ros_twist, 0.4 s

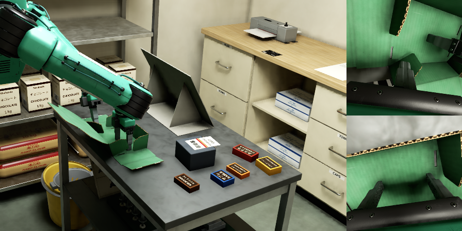R 530 -41 855, 0 0 -100, -2 -100 0, 90. L 475 94 893, 0 -42 -91, -1 -91 42, 0. Base. Camera -281 -1531 1763, 52 74 -42, 83 -55 6

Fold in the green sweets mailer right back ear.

right_twist: {linear: {x: 0.000, y: 0.000, z: 0.000}, angular: {x: 0.00, y: 0.00, z: 0.00}}
right_gripper: {position: 0.090}
left_twist: {linear: {x: -0.050, y: -0.071, z: -0.025}, angular: {x: 0.00, y: 0.00, z: 0.00}}
left_gripper: {position: 0.000}
cmd_vel: {linear: {x: 0.000, y: 0.000}, angular: {z: 0.000}}
